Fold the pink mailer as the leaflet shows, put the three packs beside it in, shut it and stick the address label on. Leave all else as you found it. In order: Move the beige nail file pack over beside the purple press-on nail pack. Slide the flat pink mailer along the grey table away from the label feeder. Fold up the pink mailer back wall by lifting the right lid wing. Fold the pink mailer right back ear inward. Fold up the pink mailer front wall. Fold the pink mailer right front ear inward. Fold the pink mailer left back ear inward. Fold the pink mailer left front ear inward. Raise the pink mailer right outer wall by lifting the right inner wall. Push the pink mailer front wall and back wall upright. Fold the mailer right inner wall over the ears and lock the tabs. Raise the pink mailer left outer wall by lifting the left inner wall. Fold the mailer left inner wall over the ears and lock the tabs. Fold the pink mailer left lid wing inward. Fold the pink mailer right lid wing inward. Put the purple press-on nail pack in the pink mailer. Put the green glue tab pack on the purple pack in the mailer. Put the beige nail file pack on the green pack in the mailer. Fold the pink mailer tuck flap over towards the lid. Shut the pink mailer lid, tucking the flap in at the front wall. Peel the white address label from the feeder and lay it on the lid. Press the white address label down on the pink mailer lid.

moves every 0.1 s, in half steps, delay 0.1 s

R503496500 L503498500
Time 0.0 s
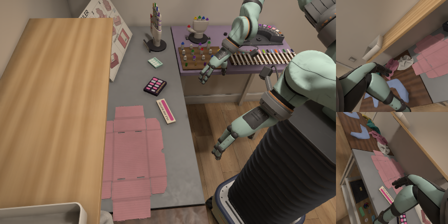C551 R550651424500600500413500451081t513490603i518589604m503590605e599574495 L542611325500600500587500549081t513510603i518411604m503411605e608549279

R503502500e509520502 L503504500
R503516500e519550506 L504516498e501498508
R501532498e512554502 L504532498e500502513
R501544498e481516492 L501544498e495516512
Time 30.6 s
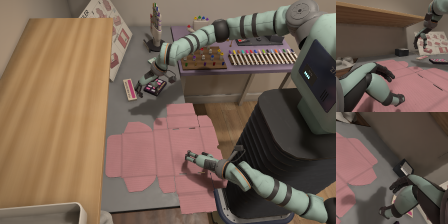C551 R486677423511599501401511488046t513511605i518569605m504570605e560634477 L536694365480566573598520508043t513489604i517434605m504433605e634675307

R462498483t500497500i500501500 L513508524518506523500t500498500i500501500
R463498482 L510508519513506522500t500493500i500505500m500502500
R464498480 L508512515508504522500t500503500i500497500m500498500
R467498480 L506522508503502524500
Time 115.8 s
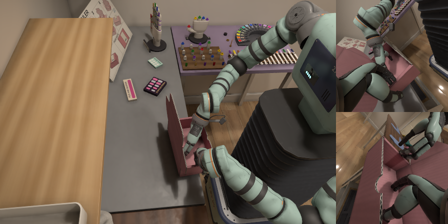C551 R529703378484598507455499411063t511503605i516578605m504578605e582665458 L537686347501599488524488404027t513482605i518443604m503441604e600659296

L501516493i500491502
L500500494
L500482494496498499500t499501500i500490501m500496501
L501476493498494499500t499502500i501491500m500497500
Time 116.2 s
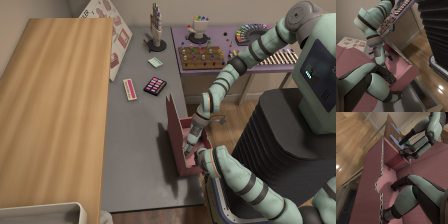C551 R529703378484598507455499411063t511502605i516578605m504578605e582665458 L537686347502599488524488404031t513482605i517440606m503438606e600659295

L505478488503488500500i500500499m500500499
L507486480508480499500i500504499m500502499
L508490472511474496500i500505499
L509492468514470496500e536510486
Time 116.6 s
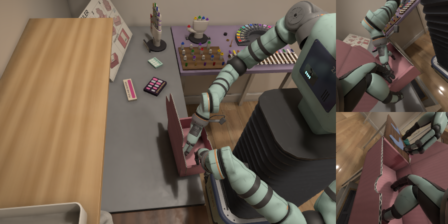C551 R529703377484598507455499411063t512502605i517577605m504578605e582665459 L538682344503599491533490406035t512483605i518435606m503436606e601658292

L509492468515466494500e540514490
L506494471514468493500
L504494474511470493500t500502500i500498500m500498500
L501494477509472492500
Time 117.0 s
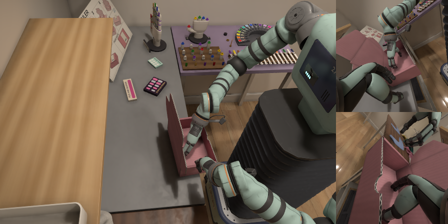C551 R529703377484598507455499411063t512502605i517577605m504578605e582665459 L540680338508600502552497415034t512484605i518437605m503438605e609660288

L497494479510474488500
L491494479513474488500
L488496480516474487500t500502500i500498500m500498500
L486496480517474486500
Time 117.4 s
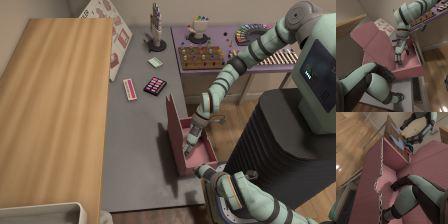C551 R529703377484598507455499411063t512502605i517577605m504578605e582665459 L539679332515598514571499429037t512485605i518436605m503436605e612660286

L481496479519476484500
L478494479520476486500e496502505
L477496481522476487500
L476498485523476488500
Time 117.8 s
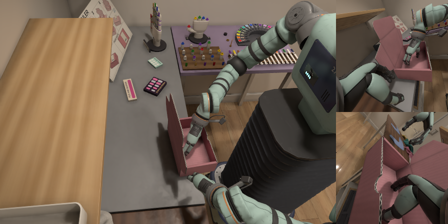C551 R529703377484598507455499411063t512502605i517577605m504578605e582665459 L536678328522592532583500444040t512487605i518434605m503434605e612659286

L473500488522476490500t501502500i500499500m500499500
L471500491522478490500
L469500497522478490500
L462500505523480491500
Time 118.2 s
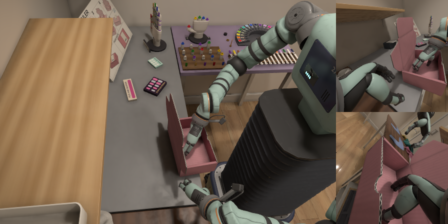C551 R529703377484598507455499411063t512502605i517577605m504578605e582665459 L530678326522583552592500460042t513488605i518433605m503433605e611660287

L456502512525480492500
L455504517524482494500
L459502518522484495500
L471500512515490497500
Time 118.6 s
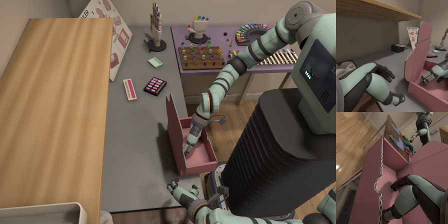C551 R529703377484598507455499411063t512502605i517577605m504578605e582665459 L520679328519570569597500474043t513489605i518433605m503433605e606661292

L486500507506494500500
L495500503
L499498502500500500500
hold
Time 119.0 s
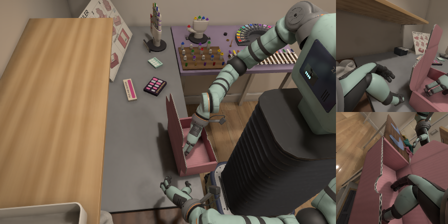C551 R529703377484598507455499411063t512502605i517577605m504578605e582665459 L516679330516564575598500479043t513489605i518433605m503433605e603661295

hold
L483508520513494498500
L468516541525490495500
L477518549527486496500e493520552
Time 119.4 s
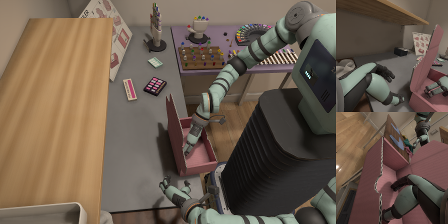C551 R529703377484598507455499411063t512502605i516577605m504578605e582665459 L514680332515561578598500481043t513489605i518433605m503433605e602662297

L497516547523484498500
L517510533514488499500
L530502517504494498500
L530498507500496500500
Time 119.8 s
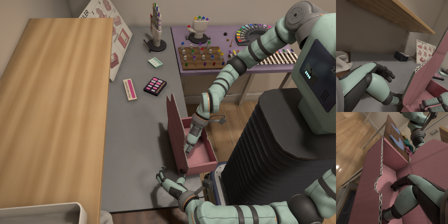C551 R529703378484598507455499411063t512502605i517577605m504578605e582665459 L513683341508547588600500490042t513488605i518433605m503433605e605666306

L526494506500494500500
L525490511497492500500t501505500
L524484515494490500500t502507500
L523482522493486499500t503510500
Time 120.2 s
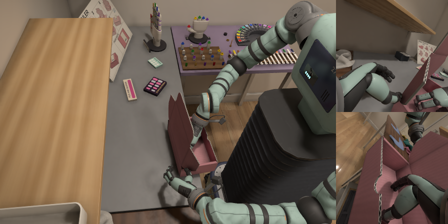C551 R529703377484598507455499411063t512501605i517577605m504578605e582665459 L518682343504548588600500495036t510482604i518433605m503433605e612670306

L521480528490482499500t504511501
L515476531490480499500t505510501
L510476532491478498500t504502501i500503500m500503500
L500482531493480499500t502494500m500502500e511510525
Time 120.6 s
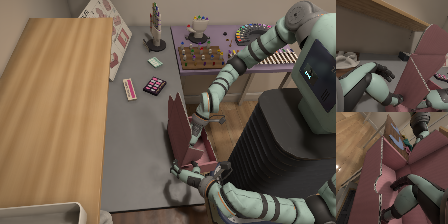C551 R529703377484598507455499411063t512501605i517577605m504578605e582665459 L522678347493554584600500508044t511490604i518433605m503433605e620673309

L491486529496484499500t502484498i500507499m500504499e499504510
L489492525498490499500t502476495i499512498m500506498e493500502
L489494519t503476494i499513497m500508498e492498501
L490496515500498500500t502486497i500509499m500505499e492498504
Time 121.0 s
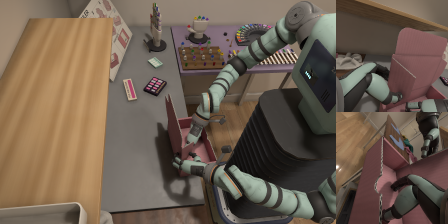C551 R529703377484598507455499411063t512502605i517577605m504578605e582665459 L521675353484557581598500520033t512483604i518438605m503436605e620674311

L491498514t502490498i500510498m500506500
L494498510t501491498i500511498m500506500
L496498507t502490497i500510497m500506499
Lt502489496i500510497m500506499
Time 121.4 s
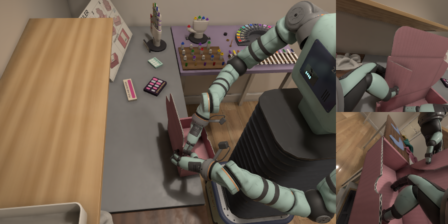C551 R529703377484598507455499411063t512502605i517577605m504578605e582665459 L519675356483557580598500521008t512468601i517449603m503445604e619673312

Lt502494499i500504499m500503500
Li500505499
hold
L497498503t502491497i500508498m500504499
Lt503483492i500514494m501507497
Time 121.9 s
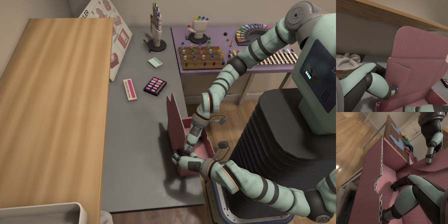C551 R529703377484598507455499411063t512501605i517577605m504578605e582665459 L519675356482557580598500521003t512466602i517451603m503449604e618673313

Lt503482491
Lt504480491i499514494m500506498
L499498504
Li498514494m500507497
Li499515494
hold
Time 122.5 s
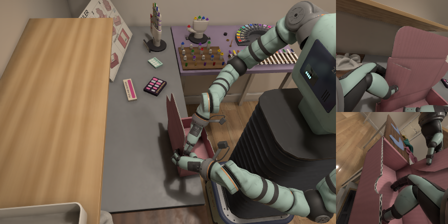C551 R529703377484598507455499411063t512501605i517577605m504578605e582665459 L519675356482557580598500521001t512466602i518452604m503451604e618673313

hold
Lt503481491i496512494m500506497
Lt502483492i496511495
L499498504t502484494i497510496m500505498
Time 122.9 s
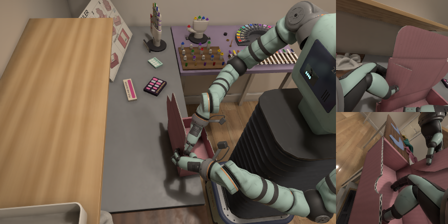C551 R529703377484598507455499411063t512501605i516577605m504578605e582665459 L519675356483557580598500521001t512466603i519453604m503452603e618673313

L499498502t503485494
hold
L500498503
hold
R500512506 Lt503487495i499509496m500505498
R502482507 Lt501494498i499504499m500502499
R502444510500502497500t501503500i501498500m500498500 L499500504t500501500i500499500m500499500
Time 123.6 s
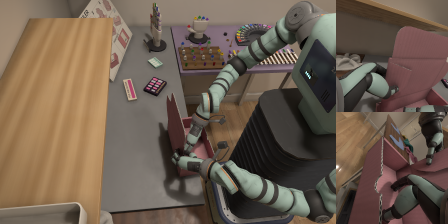C551 R529703377484598507455499411063t512502605i516577605m504578605e582665459 L519675355483557580598500521002t512466603i519452604m503452604e618673312

R506412524495508490500t500508500i500494500m500496500 L502498504
R512406544491514482500t500500499i500499500m500499500
R509424557488516477500t500502500i500498500m500499500 L507498501
R500446565487516476500i500498500m500498500 L506498500t500501500i500499500m500499500
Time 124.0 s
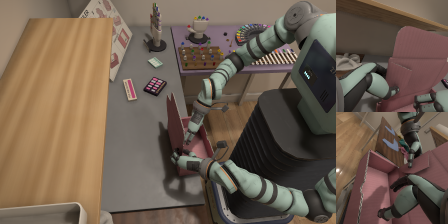C551 R530687383491600504450499414056t513506605i518574605m504575605e580662463 L518675356483557580598500521006t512469603i519451605m503450604e618673313

R489462572484516476500t500505500i500497500m500498500 L507496495t500508500i500493500m500493500
R481474578482514475500t500501500i500499500m500499500 L510496488t500506500i500496500m500496500
R477482580482512475500t500502500i500498500m500499500e511484552 L514496478t501511500i499490500m500491500
R475488579482512475500t500511500i500492500m500495500e514486546 L519494469t501508501i499496501m500497501
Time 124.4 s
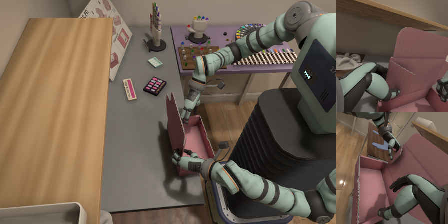C551 R529678398510599492440499420053t513508604i518572605m504574605e580658476 L520675355483557580598500521017t512475603i519445605m503445604e620673311

R475492570481512476500t500501500i500498500m500497500e510484537 L524490450t502512500i499492500m500492500
R471496562481512476500t500508500i500495500m500497500e506486526 L528486432t501504500i500498500m500498500
R458498553480512478500t500498500i501500500m500497500 L530484431t500504500i500495500m500495500
R443500543480512478500t500499500i500499500m500498500 L529484441t500500501i500498500
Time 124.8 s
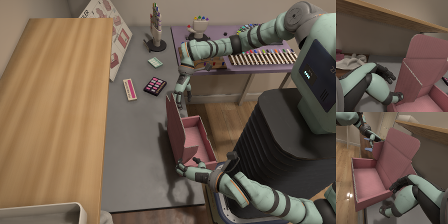C551 R523677414527593475433500426044t513512605i518568605m504570605e583655484 L525673344483557580598500521034t513485604i518438605m503438605e625672304

R434502528480512478500m500497500 L534490469493506499500t500503500i500495500m500495500
R433504517480512480500 L543494499484514497500t500501500i500498500m500498500
R441506502479512482500m500499500 L548494514477518496500t500504500i500496500m500496500
R451506487479512482500 L551494520474522496500e508488472
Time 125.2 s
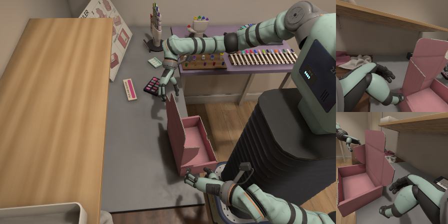C551 R509677420539582458427500432043t513512605i518567605m504567605e576651481 L532671337487562577599500517040t513487604i518434605m503434605e630669295

R459506471479514482500 L549496520476524498500e501488477
R463508461479514482500 L542498522477524499500
R478506471486508488500 L538500527477522499500t500503500i500498500m500497500
R493500486 L535502533479522500500i500498500
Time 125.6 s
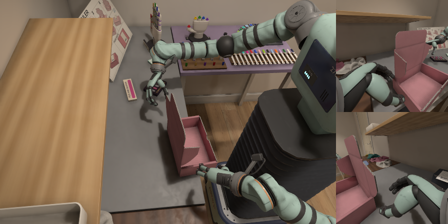C551 R499678415546566440420500440043t513511605i518567605m504567605e568650471 L543671341500576565600501500045t513490604i518432605m503432605e631667290

R503498497 L532502537477522502500i500498500
L526502540477522502500
L519504540478522505500t500502500i500497500m500498500
L510508537478522505500
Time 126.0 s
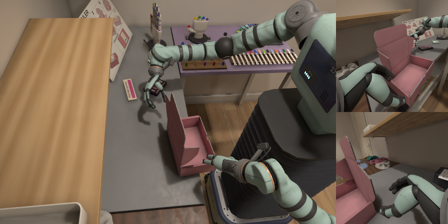C551 R498679413546564439420500440043t513511605i518567605m504567605e567650469 L550673348508586550599500483050t513492604i518430605m503429605e628665288

L499508536478522505500e456500515
L490506536476522506500t500501500
L488508539474520509500t500503500i500498500m501497500
L485510540475520511500
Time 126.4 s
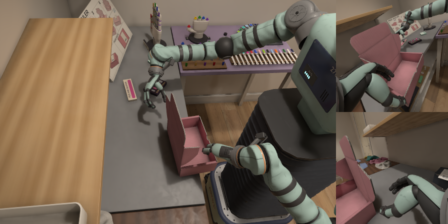C551 R498679413546564439420500440043t513511605i518567605m504567605e567650469 L550675356511594532594500467054t513494604i518427605m503428605e619665291

L481512539475520511500m500498500
L478516539476520513500i500499500
L473522538476520513500t500503500i500497500m500498500
L469528537474518515500
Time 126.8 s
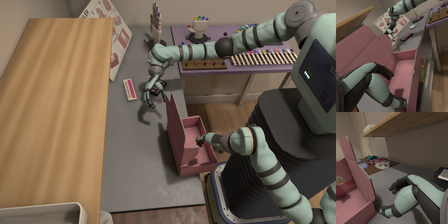C551 R498679413546564439420500440043t513511605i518567605m504567605e568650469 L545679364506599511588500453058t513496604i518426605m503425605e608664297

L456540536475516518500t500502500
L442554535476516519500t500501500m500499500
L451560524481512516500t500502500i500498500m500498500
L471560512489508509500
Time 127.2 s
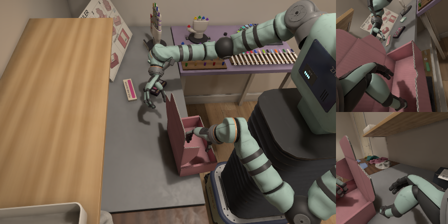C551 R498679413546564439420500440043t513511605i518567605m504567605e568650469 L536687371496600494582500442062t513498604i518423605m504423605e599663305

L488554505496504505500
L500544500
L504532498
L501520498
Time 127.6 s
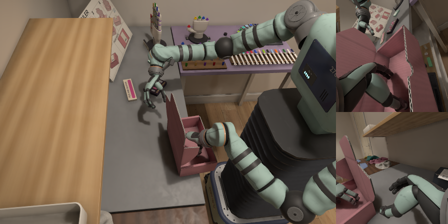C551 R498679413546564439420500440043t513511605i518567605m504567605e568650469 L530700373490599486578500438066t513500604i518421605m504422605e599664308

L501516498
hold
R497500500500502500500
R498498499
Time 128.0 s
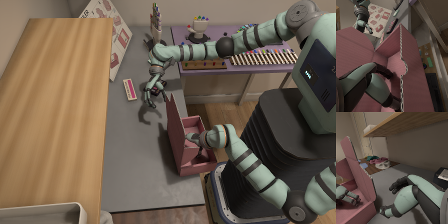C551 R499679413546564439420500440043t513511605i518567605m504567605e567649469 L530703374488599487579501438066t512501604i516422605m504422605e599664308

hold
R500498497 Lt502498500i502498500
R488506477490502494500
R477514449480506486500 Li503498500
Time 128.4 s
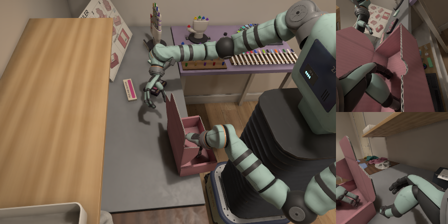C551 R499679413545564438419500441043t513511605i518567605m504567605e568650469 L530703374488599488579501438066t512501604i517423605m504422605e599664308

R491516443479510485500 Lt502498501
R513516451480514486500
R526512475488512492500 Lt502497501i503497501
R531502497496508499500
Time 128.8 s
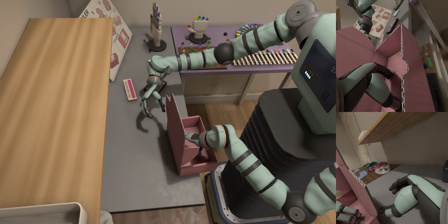C551 R497682401547549426415500447043t513511605i518567605m504567605e567652460 L530703374489599488579501438066t513501604i518422605m504422605e599664308

R532496506498506499500
R529496506500504500500
R526492504502506501500t502496500
R526486501504510501500t503493501 Li502496499
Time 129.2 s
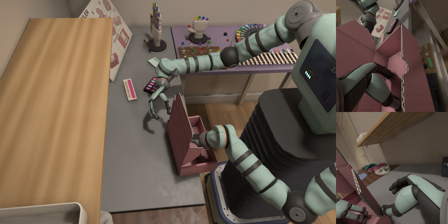C551 R503682402543547423413500451038t511517604i518567605m504567605e575658465 L530703374488599488579502438066t513500605i518423606m504422605e599664308

R528482495507514504500t504490501
R529480488509518505500t505489501
R528478479510520503500t505489501 Lt501497500
R523476475509522502500t504496501i500498500m500498500e533516507 Li502495499
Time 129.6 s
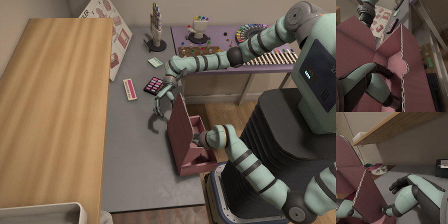C551 R509679401533553422408500461040t510514604i518567605m504567605e583662471 L530703374488599488579502438066t513501605i518423606m504422605e599664308

R515480473506520502500t502504500m500499500 Lt502496500
R506486471503516503500t501515498i500493499m500497499
R499490473502510501500t502522496i500489498m500495499 Li503496500
R495494478500506500500t503526493i500485497m500492498 Lt502497501
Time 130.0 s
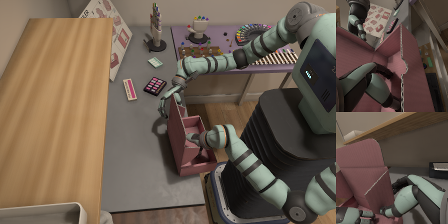C551 R512676396522557421404500474042t512511605i518565605m504566605e589665471 L530703373489599487579501438066t512500604i517422605m504422605e599664308

R497498482t502514497i500492499m500495500
R497498485t501511497i500490498m500494499
R499498489t501507499i500490498m500494500
R499498492t502509498i500490497m500494499
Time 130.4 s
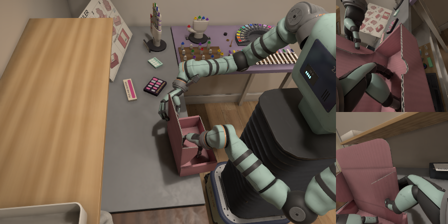C551 R511675391518557420403499478013t512531601i517554604m504559604e588666468 L530703373489599487579501438066t513500604i518422605m504422605e599664308

Rt502510497i500491497m500495499
Rt502509497i500494498m500495499 Lt502496501i503495499
Rt502506498i500495499m500497500
Rt502510497i499492498m500497500
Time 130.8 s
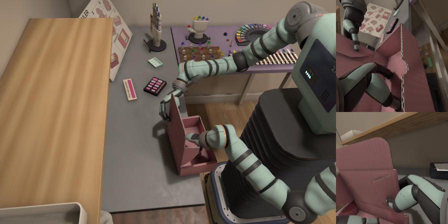C551 R511675390518557420403500478004t512534601i518549603m504552603e588666467 L530703373488599487579501438066t513500605i518422605m504422605e599664308

R497498497t502511496i499491497
Rt503514494i499489496m500496499 Li502497500
Rt503517492i500486495m500494498
Rt503518492i500485494m500494498
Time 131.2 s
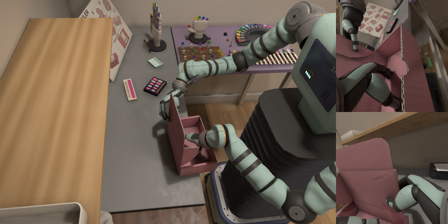C551 R511675390518557420403499478003t512534602i517549603m504550603e587666467 L530703374489599487579501438067t512500605i519419605m504422605e599664308

Rt503519492m500494498 Li501500500
R498498496t503520491i498485494m500494498 Lt502496500i499504501m500501500
Rm500493497 Lt501492500i499508501m500503500
Lt502486500i499512501m500505500
Lm500503500
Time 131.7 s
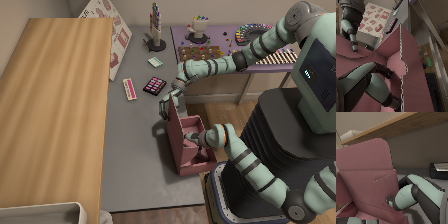C551 R510675390518557420403499478001t511535602i515548604m503549604e587665467 L530703374489599487578501438068t511501604i519418605m504423605e599664308

R501502498501500498500t504518492 Lt502489501i499510501m500501500
Lt502493501i499508501m500498500
Rt504516493i503487494m501494497 L501514493t502496501i500505501
R500498497500500500500i503487495 Lt502498501
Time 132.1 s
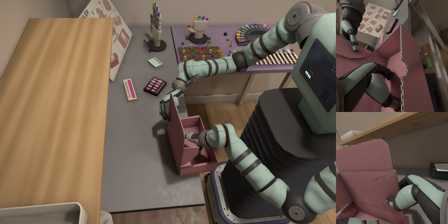C551 R511675390518557420403500478001t511534602i514548604m503548604e587665467 L530703374489599487578501438062t511498604i518420605m504425605e599664308

Rt503516493
R500498497i501488495 Lm500499500
hold
Rt503515494i500489495
Rt501507498i500495498m500497499 Lt502498500i500502500
R501500496t499500500i499500500m500501500 Lt502499500
R503500497t500499500i499501500 Lm500499500
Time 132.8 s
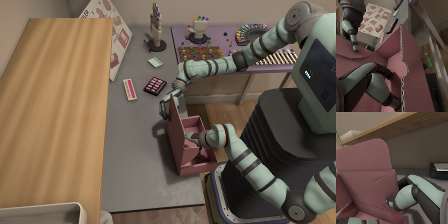C551 R510675390518557420402500478002t511533603i518548604m504548604e587665467 L530703374489599487578501438063t511498605i517422605m504423605e599664308

Rt500499500i500502500m500502500 Lt502500500i500501501
Ri500501500
hold
R501498498t500498499i500502500m500502500
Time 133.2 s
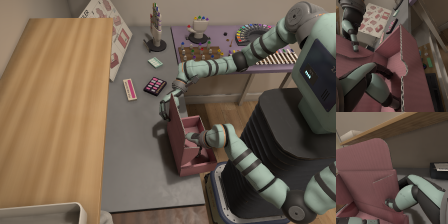C551 R511675390518557420403500478007t511531603i517550604m504551604e587666467 L530703374489599487578501438063t511498605i517421605m504422605e599664308

Rt500500499i500501500m500500499 Lt502501500
R502498504t501494500i500505500m500505500
R502496510t502495501m500503501
R503496518t502489501i501510500m500508501 L501506493
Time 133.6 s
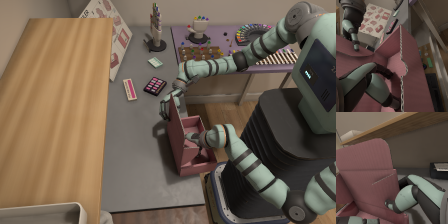C551 R511675391518557420403500478012t511528603i517553605m504553604e588666468 L530703374489599488578501438063t511498604i517421605m504422605e599664308

R501496527t502492501i501503501m500504501 L501492493
R500492537t502488500i501506500m500507500 L501484493500496503500
R501488548t501497500i500500501m500502500 L502480491505494507500t501502500i500500499m500499500
R502484562t500496500i500505500m500505500 L504482485510492513500
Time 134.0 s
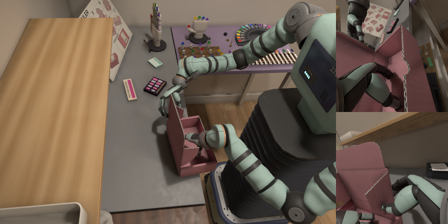C551 R511674397518557420403500478030t513517604i518560605m504560605e589665472 L530702373488599487579501439064t512498604i517422606m504422605e600664307

R500484555t499499500 L503490484510490516500i500499500
R500492528
Ri500501500
L500498500
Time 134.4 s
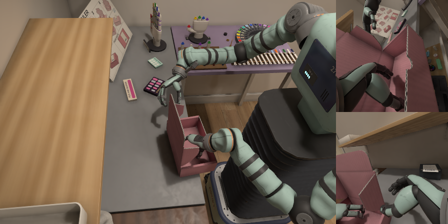C551 R511672407518557420402500478037t513514604i518564605m504564605e591662479 L530699371481598492582512443066t513500605i517421605m504422605e604666305

hold
hold
R500494521502500501500t500498500i500502500m500502500 L501496493505496507500t500498500i500501500m500502500
R496490541504500501500 L499494486508494512500t500497500
